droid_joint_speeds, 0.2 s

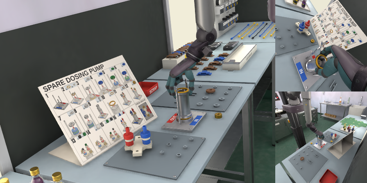R joints 9 75 -3 104 -49 -39 5, 487 3 922, 0 0 -100, 82 57 1, 43, tips 16 17 124, 24 75 125, 6 75 125, -10 43 56, -22 42 51. Torso joints 971. Base. Camera -12 1119 1369, 50 -80 -32, -86 -49 -13

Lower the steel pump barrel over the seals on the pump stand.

[0.00, 0.01, 0.00, 0.00, 0.00, -0.01, -0.01, 0.70, -0.006, -0.102, 0.030, 0.009, 0.052, 0.013, 0.000, 0.056, 0.020, 0.000, 0.000, 0.000, 0.000, 0.000, 0.000, 0.000, 0.000, 0.000, 0.00]
